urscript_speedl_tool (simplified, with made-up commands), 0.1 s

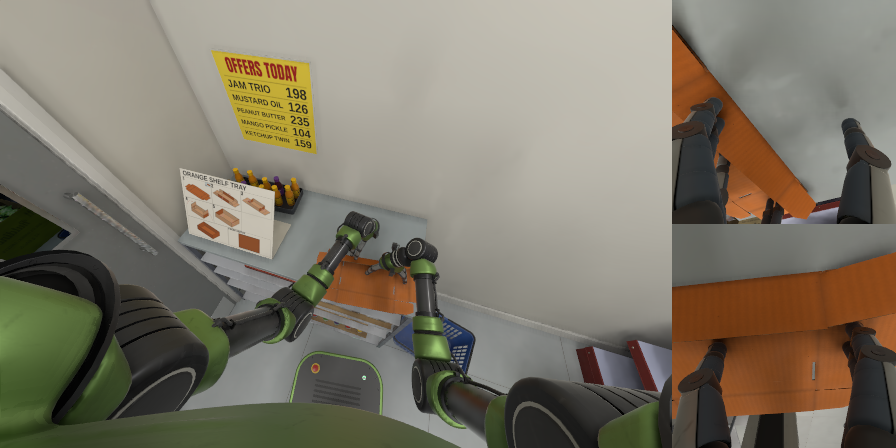R 200 847 350, 1 100 0, 98 -1 -19, 126, tips 0 -75 146, 12 74 147, -12 74 147. L 127 827 483, 2 100 2, 71 -2 70, 126, tips 0 75 145, 12 -74 147, -12 -75 146. Base. Camera 862, 0 81 58, 100 0 0

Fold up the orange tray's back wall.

right: speedl(in_tool([0.000, 0.000, 0.000, 0.00, 0.00, 0.00]), a=5)
right: rq_move(19)
right: set_thumb([0.000, 0.000, 0.000])
right: set_index([0.000, 0.000, 0.000])
right: set_middle([0.000, 0.009, 0.008])
left: speedl(in_tool([0.007, 0.023, -0.058, 0.00, 0.00, 0.00]), a=5)
left: rq_move(0)
left: set_thumb([0.000, 0.000, 0.000])
left: set_index([0.000, 0.000, 0.000])
left: set_middle([0.000, 0.000, 0.000])
set_base([0.000, 0.000, 0.00])
